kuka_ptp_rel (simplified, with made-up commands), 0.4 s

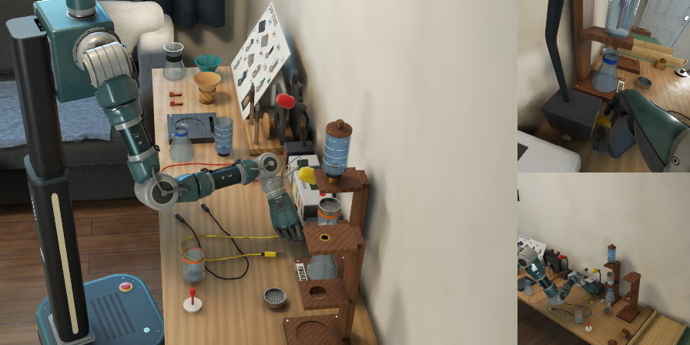R joints 8 24 -6 83 -21 -85 124, 499 -437 790, 40 -18 -90, -35 -94 3, 14, tips 17 26 106, 17 67 108, 7 43 72, -10 41 63, -22 40 57. Torso joints 784. Base. Camera -358 -1776 2175, 38 71 -59, 90 -44 4

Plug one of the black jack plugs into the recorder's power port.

PTP_REL {A1 -6.70, A2 3.63, A3 -0.44, A4 10.93, A5 3.36, A6 0.48, A7 -4.05}
GRIP(13.2)
SET_little({little_x 0.1, little_y -0.4, little_z 1.3})
